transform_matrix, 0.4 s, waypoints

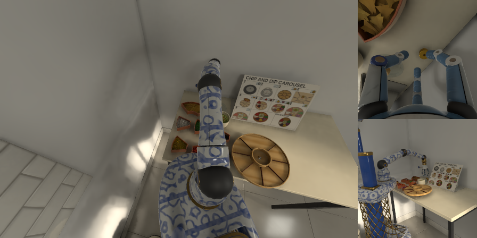R 644 -269 66, 4 -3 -100, 87 -48 5, 44, tips 0 -30 146, 26 15 147, -26 15 147. Base. Camera 10 130 775, 55 -16 -82, -27 -96 0
matrix: 0.483 0.875 0.038 0.644 0.876 -0.482 -0.028 -0.269 -0.006 0.047 -0.999 0.066; gripper: 0.044; thumb: 0.000 -0.030 0.146; index: 0.026 0.015 0.147; middle: -0.026 0.015 0.147
base: 0.000 0.000 0.000

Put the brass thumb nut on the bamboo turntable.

matrix: 0.493 0.868 0.050 0.648 0.870 -0.492 -0.034 -0.272 -0.005 0.060 -0.998 0.065; index: 0.025 0.015 0.147
